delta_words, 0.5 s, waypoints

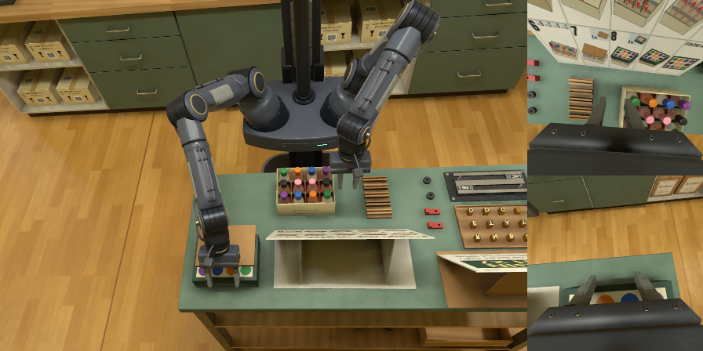R -238 1184 422, -2 88 -47, -100 0 3, 70. L 143 1081 673, -2 99 -14, -100 -2 2, 33. Base. Camera 1255, -8 83 55, 99 10 0

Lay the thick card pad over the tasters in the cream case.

R right 1 up 1 away 45 tipaway 0 L right 0
